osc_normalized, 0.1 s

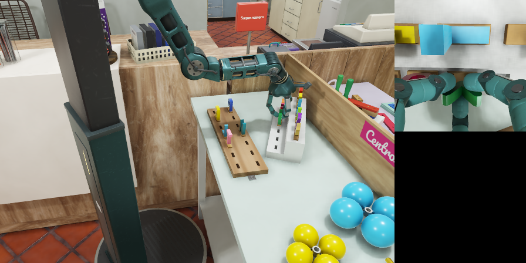R 543 -201 74, 10 -11 -99, -99 -14 -9, 14, tips 0 -15 151, 12 7 151, -16 9 152. Base. Camera -312 -825 677, 48 67 -56, 81 -58 -1

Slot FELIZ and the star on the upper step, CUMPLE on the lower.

[0.000, 0.000, 0.000, 0.000, 0.000, 0.000, 0.69, 0.000, -0.023, 0.004, 0.025, 0.016, 0.009, -0.022, 0.013, 0.007, 0.000, 0.000, 0.000]
